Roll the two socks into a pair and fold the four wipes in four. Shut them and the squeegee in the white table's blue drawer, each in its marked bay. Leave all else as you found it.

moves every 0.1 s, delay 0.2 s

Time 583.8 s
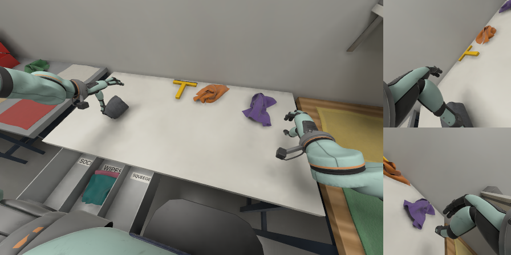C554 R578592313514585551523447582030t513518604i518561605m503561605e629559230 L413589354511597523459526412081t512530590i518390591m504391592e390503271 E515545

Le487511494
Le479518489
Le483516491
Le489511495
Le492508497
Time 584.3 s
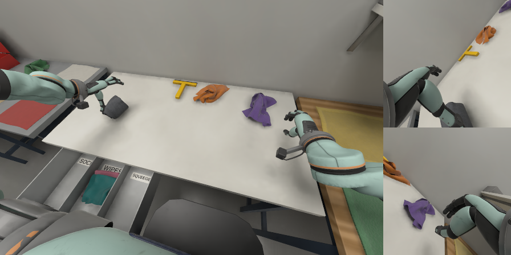C555 R578592312514585551523447582030t513518604i518561605m503561605e629559230 L413589353511597523459526412081t513531589i518390590m504390591e385506269 E515545

hold
Le496505499
hold
Le497504499
hold
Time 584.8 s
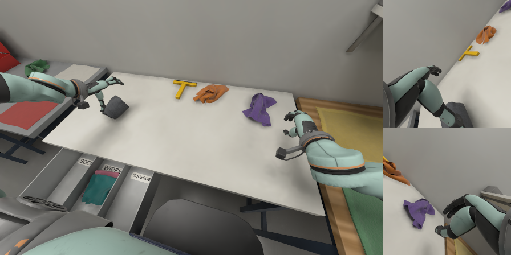C554 R578592313514585551523447582030t513518604i518561605m503561605e629559230 L413590354511597523459526412081t513531589i518390590m504390591e381511267 E515545

L499498499500503501500e498504500
L497499500500506502500
L495499502500510503500
L494499502500515504500
L493500502500517505500
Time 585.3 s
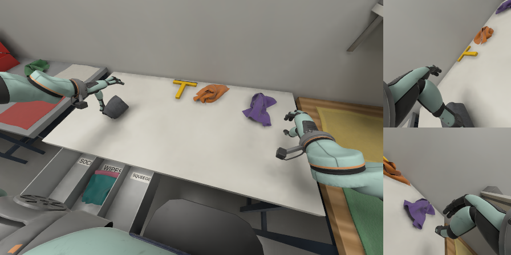C554 R578592313514585551523447582030t513518604i518561605m503561605e629559230 L413589354511597523455525414081t513531589i518390590m504390591e380513266 E515545

L493500503500518505500
L493500503500518505500
L493501502500517505500e484541501
L491502501500516506500
L491502502500516506500
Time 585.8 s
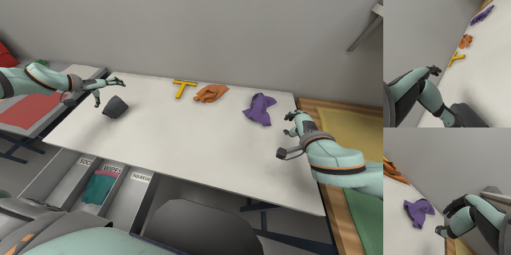C554 R578592313514585551523447582030t513518604i518561605m503561605e629559230 L409590357509598519428520433081t513531589i518390590m504390591e376521269 E515545

L493502502499517506500
L495502502499517505500
L495503502501517505500
L494503501502517504500
L493503501503517503500
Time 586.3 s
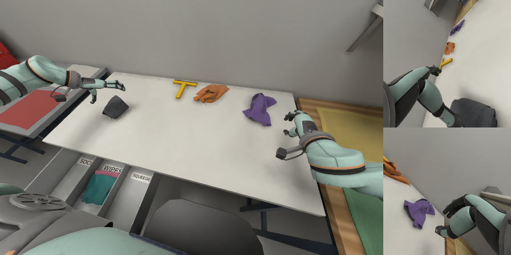C554 R578592313514585551523447582030t513518604i518561605m503561605e629559230 L405593359505599516409511460081t513531589i518390590m504390591e373541273 E515545

L493504501503518503500
L493505502503517503500
L494505502504517502500
L494505501504517502500
L494506501504517503500
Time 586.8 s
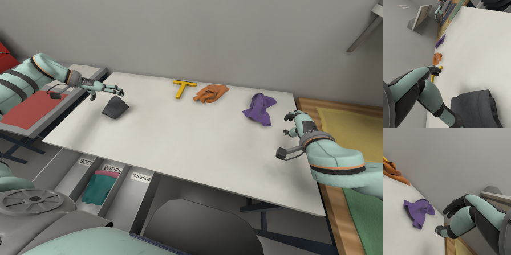C554 R578592313514585551523447582030t513518604i518561605m503561605e629559230 L401596360505598520401507492081t513531589i518390590m504390591e376548280 E515545

L493507501503518503500
L493507501503518503500
L495506501503514502500
L497504501503510502500
L498501500502506502500
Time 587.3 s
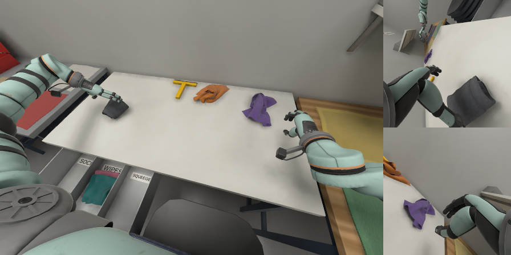C554 R578592313514585551523447582030t513518604i518561605m503561605e629559230 L397600362509597524404502526081t513531589i518390590m504390591e382552289 E515545

hold
L501498498500501500500
hold
hold
L501500499
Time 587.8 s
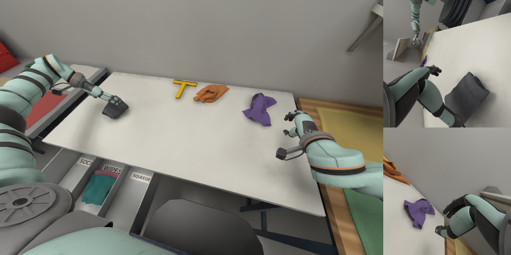C554 R578592312514585551523447582030t513518604i518561605m503561605e629559230 L396602362510596526407500537081t513531589i518390590m504390591e384553292 E515545

L501504499
L501510500
L501517501
L501521502
L501523502
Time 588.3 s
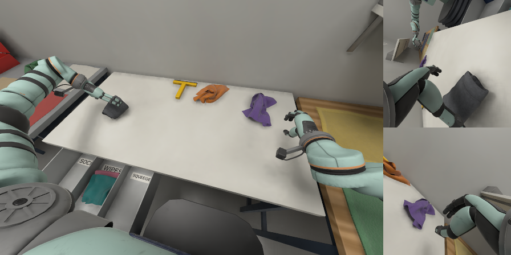C554 R578592313514585551523447582030t513518604i518561605m503561605e629559230 L396605363510596526407500537081t513531589i518390590m504390591e385554293 E515545

L502522501
L501517501
L501511500
L501504499
hold
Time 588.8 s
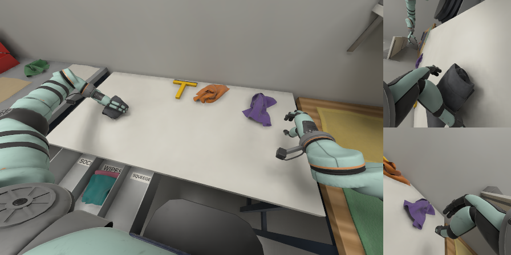C554 R578592312514585551523447582030t513518604i518561605m503561605e629559230 L396617364511596525407500537081t513531589i518390590m504390591e390561296 E515545

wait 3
Lt500499501i500501500m500501500
Lt500496504i500503502m500502501
Lt500499501i500500501m500501500
Lt500497503i500502502m500501501
Lt500497503i500503503m500504504
Li500505504
Li500501500m500500501
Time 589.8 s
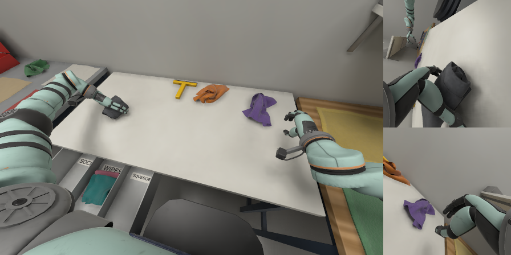C554 R578592312514585551523447582030t513518604i518561605m503561605e629559230 L396619365510596526407500537081t513528592i518392592m504391592e390561296 E515545

Lt500498501i500503502m500500499
Lt500501499i500501501m500502501
Li500500501m500501501
Lt500497502i500502501m500503502
Lt500500501i500501500m500501501
Lt500497503i500504503m500505504
Lt500497502
Li500499500m499500500
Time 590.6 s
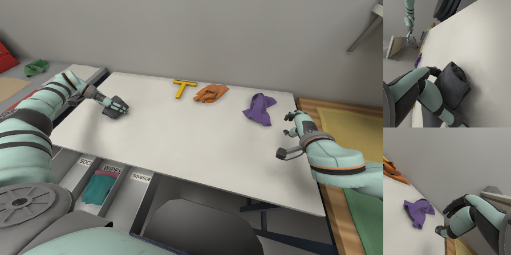C554 R578592312514585551523447582030t513518604i518561605m503561605e629559230 L396619365510596526407500537081t513525595i518397595m504396596e390561296 E515545

Lt500496502i500502501m500501500
Lt500500499m500501501
Lt500501499m500501500
Lt500497502i500505503m500503501
Lt500500501i500501500m500501500
Lt500496502i500502501m500502501
Lt500498501i500502501m500503503
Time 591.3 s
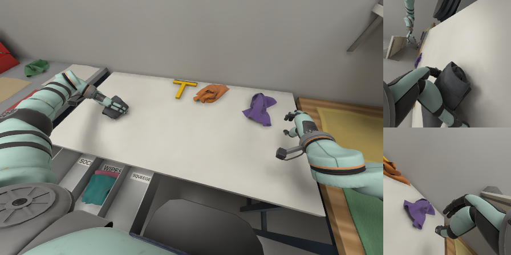C554 R578592312514585551523447582030t513518604i518561605m503561605e629559230 L396619365510596526407500537081t513520598i518402599m503400599e390561296 E515545

Lt500498501i500499500m500499500
Lt500495502i500503501m500501500
Lt500499501i500499500m501500500
Lt500498501i500502501m500502501
Lt500495502i500504502m500504502
Lt500501499i500499500m500499500
Lt500499500i500501500m499500500
Lt500502499i500500501m500501501
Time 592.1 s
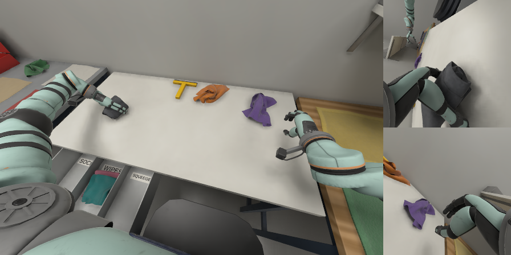C554 R578592312514585551523447582030t513518604i518561605m503561605e629559230 L396619365510596526407500537081t512515600i517405600m504403601e390561296 E515545

Lt500499502i500504503m500504503
Lm500504503
Lt500497501i500504501m500501500
Lt501498501i500501501m500502501
Lt500495502i500504502m500505502
